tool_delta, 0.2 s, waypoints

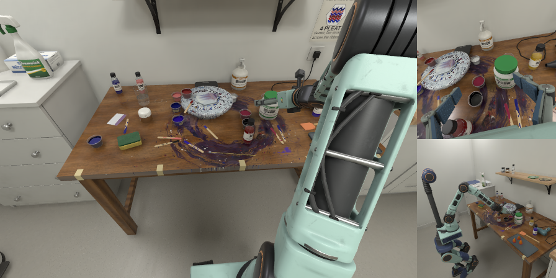R 271 449 687, -21 58 79, 96 -1 27, 128. Base. Head -4 45. Camera 615, 0 71 71, 100 0 0

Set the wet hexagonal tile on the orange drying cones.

R529456531514500490500
